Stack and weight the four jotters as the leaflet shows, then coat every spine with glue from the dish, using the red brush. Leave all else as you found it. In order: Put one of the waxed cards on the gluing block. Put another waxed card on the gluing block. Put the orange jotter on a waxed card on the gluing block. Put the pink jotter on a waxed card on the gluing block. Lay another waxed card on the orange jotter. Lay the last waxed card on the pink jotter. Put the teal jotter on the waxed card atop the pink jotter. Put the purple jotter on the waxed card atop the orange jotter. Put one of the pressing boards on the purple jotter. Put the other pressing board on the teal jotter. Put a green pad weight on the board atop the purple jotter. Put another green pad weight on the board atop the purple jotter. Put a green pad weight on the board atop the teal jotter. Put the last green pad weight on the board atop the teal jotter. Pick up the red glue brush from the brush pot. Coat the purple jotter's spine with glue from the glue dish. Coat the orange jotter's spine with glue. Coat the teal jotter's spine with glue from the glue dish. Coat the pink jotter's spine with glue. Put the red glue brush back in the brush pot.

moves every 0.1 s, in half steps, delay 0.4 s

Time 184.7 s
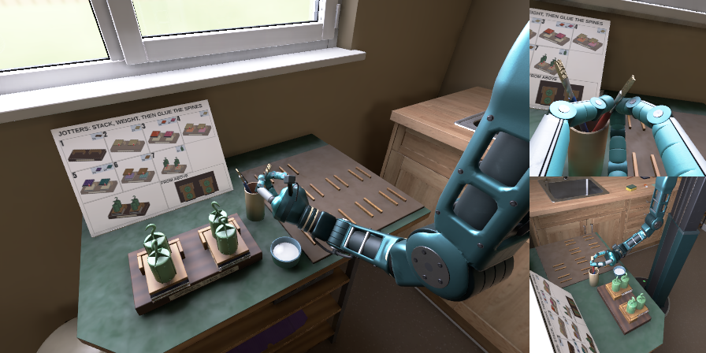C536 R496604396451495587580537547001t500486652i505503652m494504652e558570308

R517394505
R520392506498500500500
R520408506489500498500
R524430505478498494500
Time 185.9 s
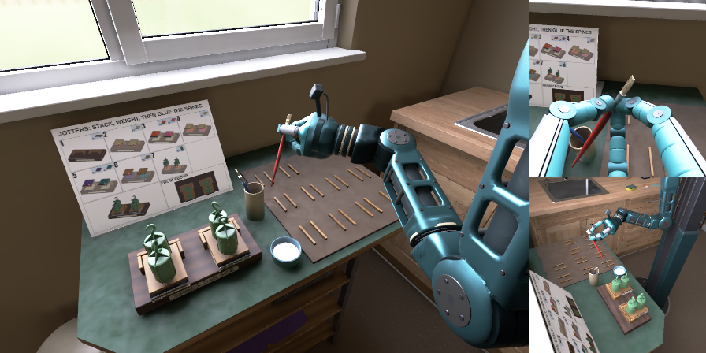C536 R511571398447536577582546534001t500486651i505503652m494504652e559569294

R495554436432506477500
R488554431432508477500
R482556430432508477500
R480554433434510477500
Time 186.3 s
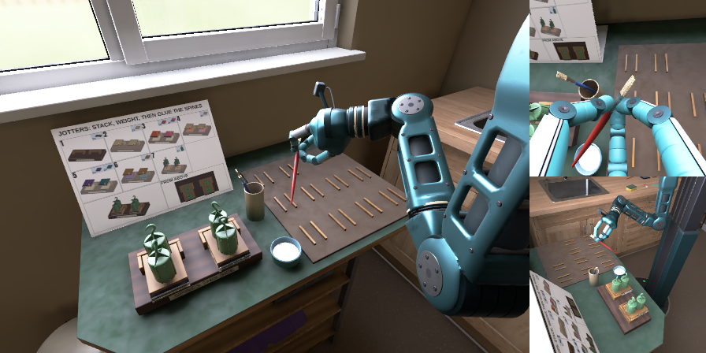C536 R517580390454574550588546512001t500486651i505503652m494504652e557570301

R477550437434510477500
R476546440434510477500
R475544446434510477500
R474542452434512478500
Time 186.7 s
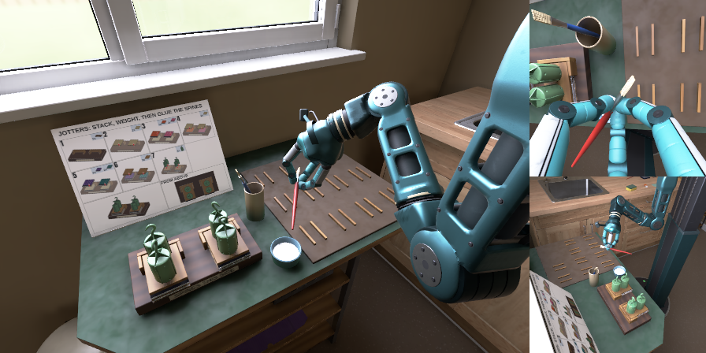C536 R516592375471595510595530488001t500486651i505503652m494504652e558570306

R475544458434512478500
R478546464435510480500
R485544475448508484500
R491538485463506489500
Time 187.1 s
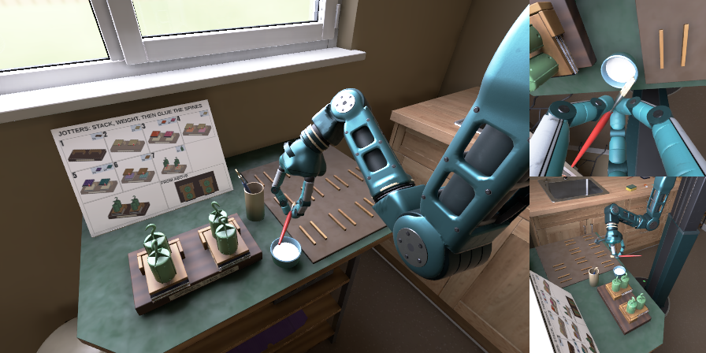C536 R511602361487593467596504473001t500486651i505503652m494504652e556570315

R496524493478502494500
hold
hold
R500512500504500501500
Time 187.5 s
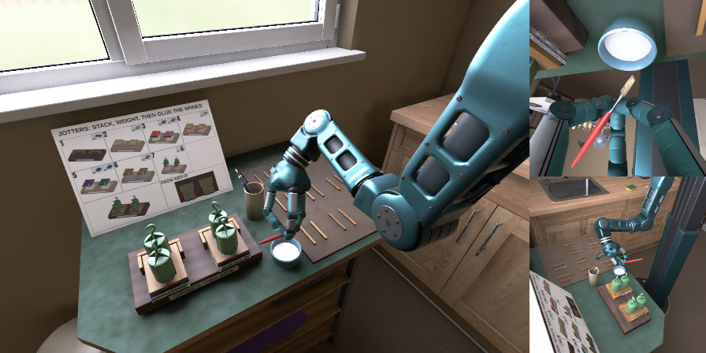C536 R507610353495573432593478470001t500486651i505503652m494504652e551568325

R500524500
R500532502502500500500
R501534504502500500500
R503532505
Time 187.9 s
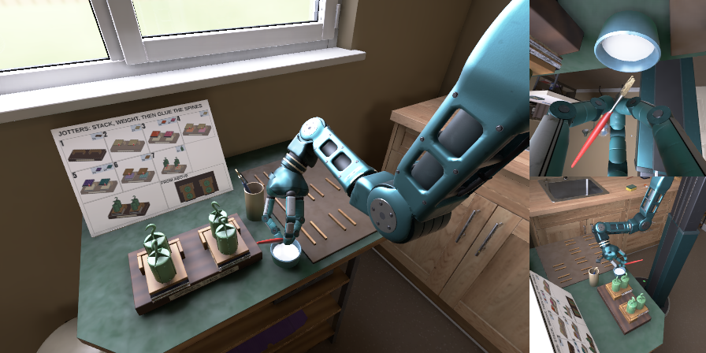C536 R507612353496569427592475471001t500486651i505503652m494504652e550568328

R503530505
R503526505502500500500
R503522504
R502514502
